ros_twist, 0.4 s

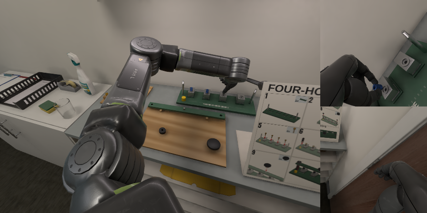R 348 -363 311, 0 0 -100, 100 0 0, 96, tips 15 -12 123, 21 106 124, 4 106 125, -13 107 122, -28 104 102. L 588 441 83, 2 31 -95, -87 -45 -17, 2, tips 15 -35 124, 16 -59 125, 7 -44 67, -10 -42 59, -22 -40 54. Base. Head 62 39. Camera 72 75 493, 31 69 -66, 88 -47 -7

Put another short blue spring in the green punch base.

right_twist: {linear: {x: 0.000, y: 0.000, z: 0.000}, angular: {x: 0.00, y: 0.00, z: 0.00}}
right_gripper: {position: 0.096}
right_thumb: {thumb_x: 0.000, thumb_y: 0.000, thumb_z: 0.000}
right_index: {index_x: 0.000, index_y: 0.000, index_z: 0.000}
right_middle: {middle_x: 0.000, middle_y: 0.000, middle_z: 0.000}
right_ring: {ring_x: 0.000, ring_y: 0.000, ring_z: 0.000}
right_little: {little_x: 0.000, little_y: 0.000, little_z: 0.000}
left_twist: {linear: {x: 0.000, y: 0.001, z: -0.022}, angular: {x: 0.01, y: -0.03, z: 0.00}}
left_gripper: {position: 0.000}
left_thumb: {thumb_x: 0.000, thumb_y: 0.000, thumb_z: 0.000}
left_index: {index_x: 0.000, index_y: 0.000, index_z: 0.000}
left_middle: {middle_x: 0.000, middle_y: 0.000, middle_z: 0.000}
left_ring: {ring_x: 0.000, ring_y: 0.000, ring_z: 0.000}
left_little: {little_x: 0.000, little_y: 0.000, little_z: 0.000}
cmd_vel: {linear: {x: 0.000, y: 0.000}, angular: {z: 0.000}}
head: {pan: 0.00, tilt: 0.00}
